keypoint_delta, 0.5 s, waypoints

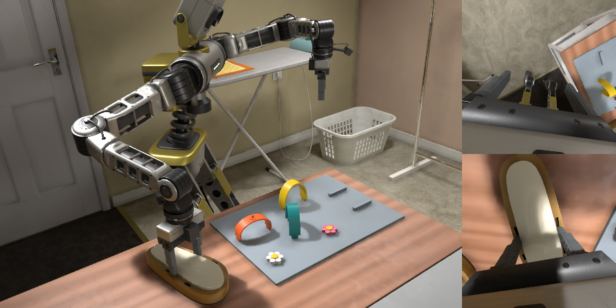R -159 687 849, -1 100 -1, 64 1 77, 73. L 282 485 1462, 0 100 0, -22 0 -98, 110. Base. Camera 733, -3 43 90, 100 7 0

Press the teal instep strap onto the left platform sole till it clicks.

R501500500490499490507500510 L500500500 B500500500
